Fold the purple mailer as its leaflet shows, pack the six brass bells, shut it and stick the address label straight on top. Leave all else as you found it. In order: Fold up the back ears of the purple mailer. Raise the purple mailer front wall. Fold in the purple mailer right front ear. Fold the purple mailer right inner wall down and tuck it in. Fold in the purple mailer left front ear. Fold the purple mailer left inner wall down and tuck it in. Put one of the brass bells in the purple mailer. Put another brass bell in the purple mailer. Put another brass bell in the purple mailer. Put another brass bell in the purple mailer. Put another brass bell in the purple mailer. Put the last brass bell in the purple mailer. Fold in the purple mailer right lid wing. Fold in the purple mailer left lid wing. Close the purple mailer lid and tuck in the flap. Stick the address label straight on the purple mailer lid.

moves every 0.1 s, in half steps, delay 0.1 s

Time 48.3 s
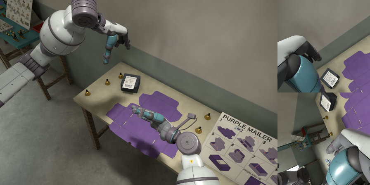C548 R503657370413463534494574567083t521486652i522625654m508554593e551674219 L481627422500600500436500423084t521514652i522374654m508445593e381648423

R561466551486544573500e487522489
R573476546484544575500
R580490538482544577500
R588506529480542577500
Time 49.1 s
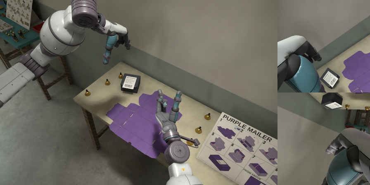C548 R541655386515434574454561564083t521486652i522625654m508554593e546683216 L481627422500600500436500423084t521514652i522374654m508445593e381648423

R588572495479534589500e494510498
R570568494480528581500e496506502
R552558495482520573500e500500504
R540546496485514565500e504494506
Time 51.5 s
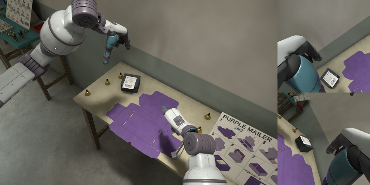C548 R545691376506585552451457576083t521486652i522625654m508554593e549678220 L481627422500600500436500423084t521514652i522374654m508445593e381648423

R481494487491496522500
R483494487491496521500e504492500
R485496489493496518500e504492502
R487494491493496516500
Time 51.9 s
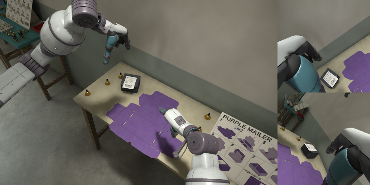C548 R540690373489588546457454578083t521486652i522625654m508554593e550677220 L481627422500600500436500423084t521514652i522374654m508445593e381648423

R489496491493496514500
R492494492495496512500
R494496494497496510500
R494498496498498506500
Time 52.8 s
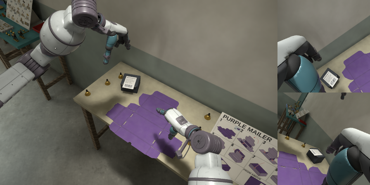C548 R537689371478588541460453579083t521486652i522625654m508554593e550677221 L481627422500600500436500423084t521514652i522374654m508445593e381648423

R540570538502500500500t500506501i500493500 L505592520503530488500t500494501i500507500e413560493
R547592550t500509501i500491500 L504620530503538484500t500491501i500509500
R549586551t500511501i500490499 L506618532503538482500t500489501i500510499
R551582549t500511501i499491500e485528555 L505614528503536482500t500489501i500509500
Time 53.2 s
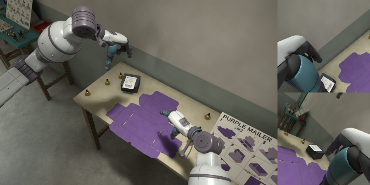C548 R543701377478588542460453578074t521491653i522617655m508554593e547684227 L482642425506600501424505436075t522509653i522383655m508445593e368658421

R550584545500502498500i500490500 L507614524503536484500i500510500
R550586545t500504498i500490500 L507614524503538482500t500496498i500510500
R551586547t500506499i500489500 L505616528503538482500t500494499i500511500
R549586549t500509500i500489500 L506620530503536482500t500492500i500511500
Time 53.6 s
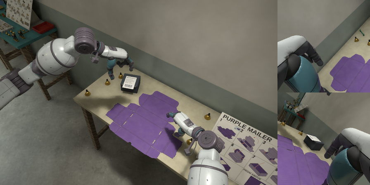C548 R554718387478588542460452578056t522502654i522605655m508554593e544690240 L484665430517598501411516458057t522498654i522395655m508445593e352673414

R546580546498500498500t500510500i500489500 L506618532503536482500t499490500i500511500
R530552528t500511500i501489500 L506618530505538482500t500489500i501511500
R513518509t500511500i500495500 L507616528505538482500t500489500i500505500
Rt500511500i501495500 L507614526503536482500t500489500i500505500
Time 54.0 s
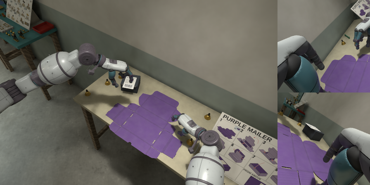C548 R562734396477588542459452578038t522514653i522591655m508554593e539694255 L486689436528596497405527484039t521486653i522409655m508445593e343683407

Rt500511500 L507614526503536484500t500489500i500503500
Rt500505500i499500500 L507616528503536484500t500490500i500503500
Rt500506499i500491499m500500499 L510616530505536484500t500494499i501509499m500500499
Rt500499500i500499500m500501500 L510618532505536484500t500501500i500501500m500501500
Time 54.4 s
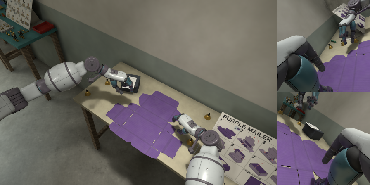C548 R562734395478588542459453578024t521526653i523587655m508554593e539694255 L488713441538592490408539510024t521473653i522413655m508445593e346692401

Rt500502500i500499500m500500501 L509606528505534486500t500499500
Rt500505499i500496499m500500501 L505568516504522492500t500494499i500504499m500500499
Rt501516497i502485497m500500496 Lt501484497i502515497m500500496
Rt500501500i500502500m500501500 Lt500501500i500499500m500500501
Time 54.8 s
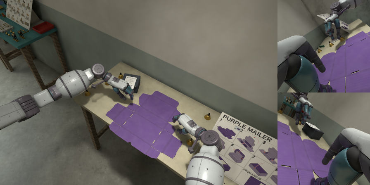C548 R563734396478588541459453578020t522529653i523584654m508554593e540694254 L490734446545588483418548531019t521470653i523416654m508446593e359700397

Rm500500501 Lt500505501i499493501m500500502
Rt499493502
Li499496501
R502502502
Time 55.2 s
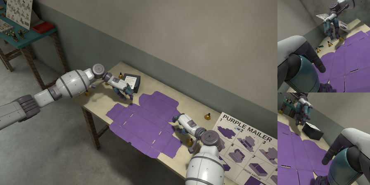C548 R562734395478588542459453578018t521531653i523585654m508554593e539694255 L489734446544588484417547531018t521469653i523416654m508446593e359699397

hold
L500500500
hold
hold
R504522494e498502498 L498522496
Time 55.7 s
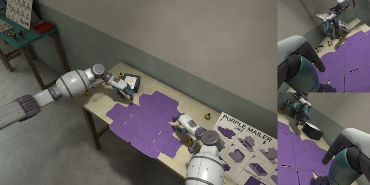C548 R562734396478588542459453578019t521530653i523586654m508554593e539694255 L490734446544588484417547531020t521470653i522414655m508446593e360699397

R505544490e494508498 L494544494
R503552488 L494552492
R502540492 L496540496
R502528496 L498528498
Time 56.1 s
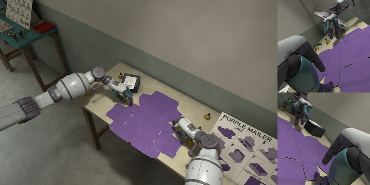C548 R563741394478588541459453578019t521530653i523586654m508554593e538695255 L489741445544588484417547531020t521470653i522414655m508446593e360702395

R500524498500502500500 L498524498
R494514494 L496516492
R487514485500498500500 L491514484t500502501
R479512473500498500500 L485512475
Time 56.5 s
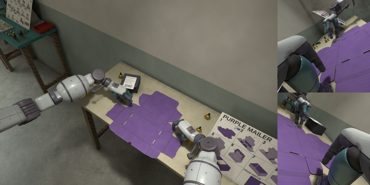C548 R563745393479588542460453579016t520533653i523586654m508554593e537697254 L488744445544588484417547531016t520467652i522414655m508446593e360703394

R472508463t503494501 L478510467t503506502e459508490
R468506456500502500500t504491502 L474508459498502500500t503509502
R466506454t504489502 L472506459498504500500t504512503
R467506454500502502500t504489502e499506436 L472508457t504513503
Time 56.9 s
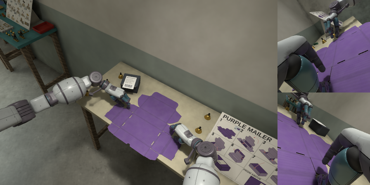C548 R558745386479588542459453578013t520536652i523586654m508554593e536699245 L484745439544589484417546532013t519463652i522414655m508446593e352704392

R468508456500502502500t504488502e499502438 L472508459t505513503
R468508456500502502500t503488502 L472510459498504500500t505513502
R468508460500502502500t503487502 L474512461t505514502
R479510473t503487502 L483512475t505515502
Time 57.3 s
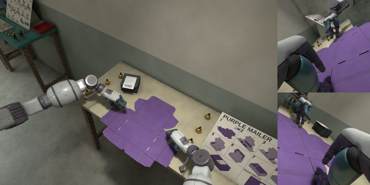C548 R552745377480588543461453579015t521534652i523586654m508554593e536699232 L478744431543589483418546534015t520465653i522414655m508446593e344705390

Rt503487502 Lt506515502
Rt503486502 Lt506516502
hold
R500512502t503486502 L502512500t505516502
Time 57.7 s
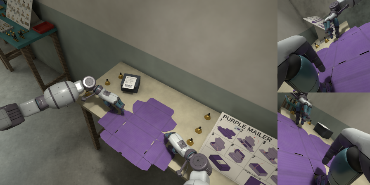C548 R549745374480588543462453579016t522533653i523586654m508554593e535699227 L476744428543588483418547534017t521467653i522414655m508446593e341705388

R511510517t502485502 L515510511t505517502
R518508535 L531506522
R510508544t499486502 L539508518
R498512540t494490501 L538512504t496511501
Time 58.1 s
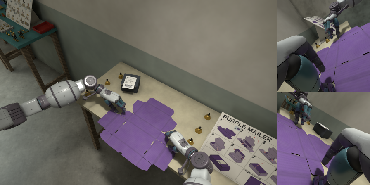C548 R551744377479588542462453579023t528526654i523586654m508554593e536699233 L479743430543588482418547534025t531475654i522414655m508446593e346705390

R484514533t493492501 L536514490t494508500
R477516525t492495500 L531514484t492505500
R483518519t493497500 L523516487t491502500
R493518512t495499500 L514516495t491499500
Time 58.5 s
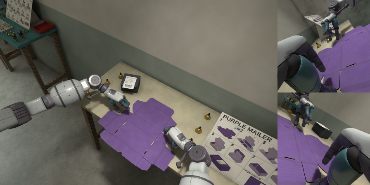C548 R549743382480589541462454580026t523523654i523586654m508554593e536699236 L484743429542589482418546534029t528479654i522414655m508446593e350705391

R498512508502498500500t496500500 L508510502t492497500
R498506506502496500500t497501500 L506504502t493497500
R498498506504494502500t498501500 L504496502500502496500t494498500
R498488504504492502500t499502499 L504486500500504496500t497498500
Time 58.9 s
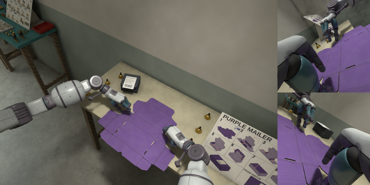C548 R548743383480589541460454580024t520525654i523586654m508554593e536700237 L486743428542589482418546534024t520474654i522414655m508446593e350706390

R492474504502488500500t500503499e509486514 L506472496500506498500t500497500e505488512
R486464507502484500500t502504499e513480521 L509464489500508500500t503496499e507484516
R481464511500482500500t503506500 L515464485500508500500t505494499e513486513
R477472515500482502500t503504500 L521472483500508500500t504497499
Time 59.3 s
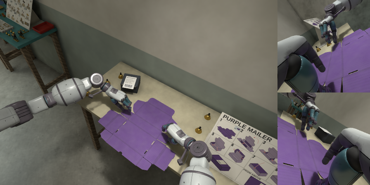C548 R546737384475588541453453574022t519528653i523586654m508554593e538697241 L488737427542588481420547538021t519471653i522414655m508446593e352703393

R473474519500482502500 L525474481500508500500
R469480522498482500500 L529480476498508500500
R463490524498482500500 L533490472498508500500
R459500526500480500500 L536500470500510500500
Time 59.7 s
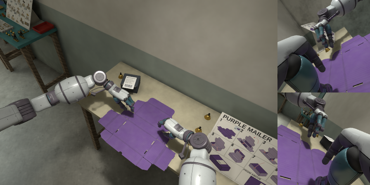C548 R540732388471588537444453568019t521530653i523586654m508554593e539695249 L493731423541588478422547542019t522470653i522414655m508446593e357703394

R457514526500480500500 L538514470500510500500
R463520528500484500500 L539520472500508500500
R465530526498488500500 L535528474
R467534524 L531534474500502500500
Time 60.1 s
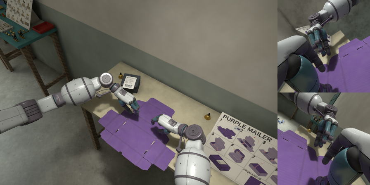C548 R532734393466588533436453561019t521530653i523586654m508554593e537697257 L500733417540588475425547547019t522470653i522414655m508446593e364704394

R471538520 L525540479
R479540515500500500500e487510515 L521540483
R488528509 L511528489
hold
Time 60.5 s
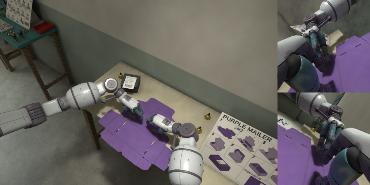C548 R526742397465588532435453559019t521530653i523586654m508554593e533699262 L506741413540588475425547547019t522470653i522414655m508446593e369707391

hold
hold
L500502500
hold
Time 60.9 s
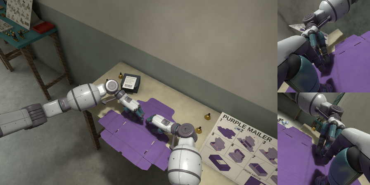C548 R526743398465588532435453559019t521530653i523586654m508554593e533699262 L506742412540588475425547547019t522470653i522414655m508446593e369707390

R500502500
R500502498
R498502498
hold
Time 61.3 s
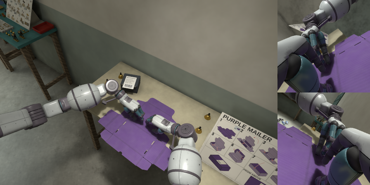C548 R526743398465588532435453559019t521530653i523586654m508554593e533699262 L506742412540588475425547547019t522470653i522414655m508446593e369707390

hold
hold
R527492483500508500500 L475492521500496500500
R554484463500518500500 L452484543500494500500e455488514
R568478452500522500500 L439478553500492500500e445482517
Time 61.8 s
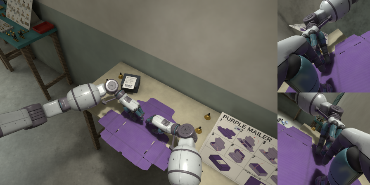C548 R527743397466588532436453561019t521530653i523586654m508554593e533699261 L505742413540588475425547547019t522470653i522414655m508446593e368707390

R564480453500522500500 L439482551500492500500
R568486454502526500500 L439488553500490500500
R568498454500528502500 L439498553498488500500
R564508457500530502500e506496430 L441508549498486500500
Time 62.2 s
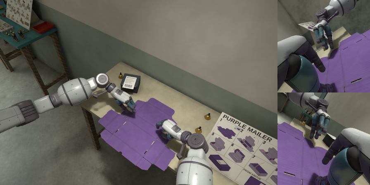C548 R544738386473588538449453572019t521530653i523586654m508554593e537698242 L490738426542588479422547541019t522470653i522414655m508446593e354704393

R556516461500530500500 L446516545500486500500
R533524474500520500500 L465524528
R514524491 L487524511500496500500
R504524502 L498526502
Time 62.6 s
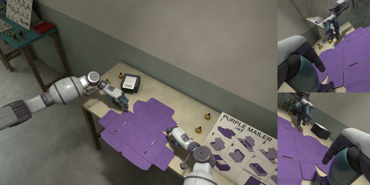C548 R553741379479588542462453580019t521530653i523586654m508554593e537698234 L481740434543588482419547535019t522470653i522414655m508446593e348704392

R500526502 L502526500
R490516505 L510514495
R483510511500500498500t500498500 L515506489
R479508517 L519506485t499502501
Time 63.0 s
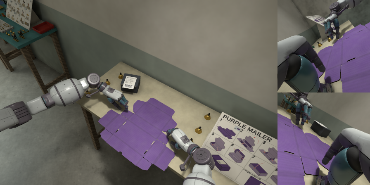C548 R553744380479588542462453580017t521532653i523586654m508554593e536699235 L482744434543588482419547534018t522468652i522414655m508446593e349705391

R479508517t501496501 L521506485
R479508517t501495501 L521506485t500503501e508502502
R481508515 L521506485
R487508511t501495501 Lt501504501
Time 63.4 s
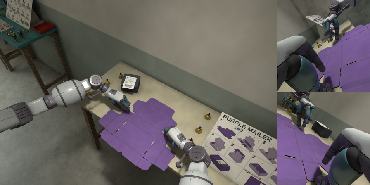C548 R549745383480589542462453580017t521533652i523586654m508554593e535700236 L485744431543588482418547534018t521468653i522414655m508446593e351705391

Rt502497501 L510510493
Rt504498501
Lt503499501
R494512504504500504500t505499501 L506512496498500496500
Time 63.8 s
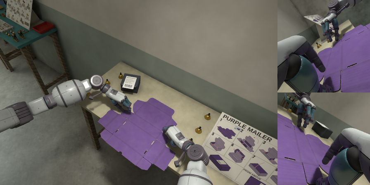C548 R548744383481589542461454580021t518529653i523586654m508554593e536700237 L486743430543589483418546534022t520472653i522414655m508446593e351705391

R494512504510500507500t506500501 L504510498495500488500t503498501
R496512502519500511500 L504510498491500480500t503497500
R494512500523500513500t507501501 L504510498489500477500
R494512500523500513500t507502501 L504510496489500477500t504496499
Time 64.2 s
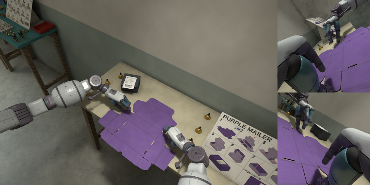C548 R548743383478586547463448577022t519528653i523586654m508554593e533702236 L486743430548586481421551533022t520473654i522414655m508446593e351707389

R494510502519500511500t508503501e468530502 L506510496491502480500t504494499
R492508506515500509500t509504500e476522503 L508506496491502484500
R490506509t509504500 L510502493t505492499
R490502509t509506499 L510500493
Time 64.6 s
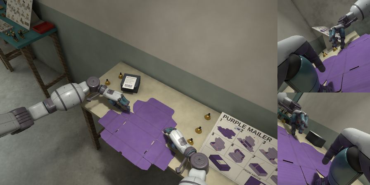C548 R549742382474578557466437570023t519526654i523586654m508554593e529707235 L485742431558578476428562530025t520475654i522414655m508446593e352711385

R490496509498500502500t509507499 L510494491500500500500t505489499
R490490509494500498500t509509499 L510490491502500506500t505487498
R490490507t509511499 L508490494t504485498
Rt507513498 Lt504484497
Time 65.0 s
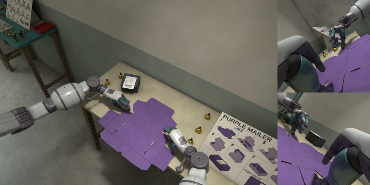C548 R549741383475580555465440572026t522523654i523586654m508554593e530706234 L486741430556580477427560531026t521476654i522414655m508446593e351710386

Rt507514498 Lt504483497
Rt507515497 Lt504483497
Rt506516497 Lt504483497
Rt506517497 Lt504483497
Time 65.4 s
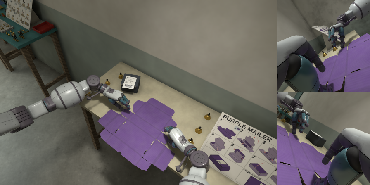C548 R549741383475580554465440572025t522524654i523586654m508554593e531705234 L486740431555581477426559532023t521474654i522414655m508446593e351709387

Rt506517497 Lt504482497
Rt506518497
Rt507518497 Lt505482497
Rt507519497 Lt505482496
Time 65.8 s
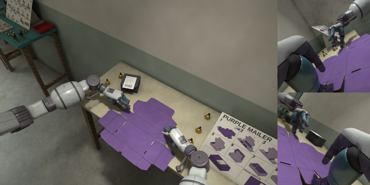C548 R549741383476580554465441572023t521526654i523586654m508554593e531705234 L485740431555581478426559532022t521472654i522414655m508446593e351709387

R488500509500496504500t507519496 L511498489
R483484513500484502500 L515484485498506500500t505482496
R475470517498476500500t508519496 L523472481500512502500
R469468524494476500500 L531470478500512504500
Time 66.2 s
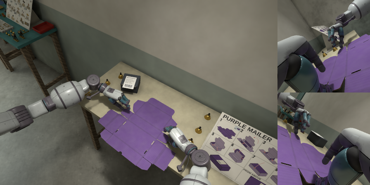C548 R549739383474581552461442571021t520529653i523586654m508554593e532703236 L486738430554581477426558533020t520470653i522414655m508446593e351708388

R463478528492480498500 L535480472502510508500
R460488532490482497500t505506499 L538486470503508510500e523484521
R465480528490482493500t496489502 L537478476507508512500t500501501
R461488528490480493500t494486503 L535488472507508510500t497512503
